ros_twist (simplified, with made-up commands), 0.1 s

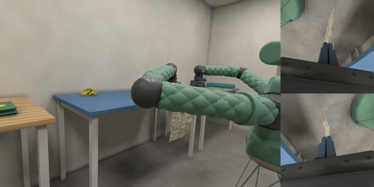R 607 -148 861, 0 10 -99, -100 -1 0, 2. L 605 172 860, 0 -34 -94, 100 0 0, 2. Base. Camera -13 1100 1040, 71 -69 -14, -69 -72 4

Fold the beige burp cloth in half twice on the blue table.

right_twist: {linear: {x: 0.001, y: -0.004, z: 0.080}, angular: {x: 0.00, y: 0.00, z: 0.00}}
right_gripper: {position: 0.000}
left_twist: {linear: {x: 0.001, y: 0.000, z: 0.083}, angular: {x: 0.00, y: 0.00, z: 0.00}}
left_gripper: {position: 0.000}
cmd_vel: {linear: {x: 0.000, y: 0.000}, angular: {z: 0.00}}
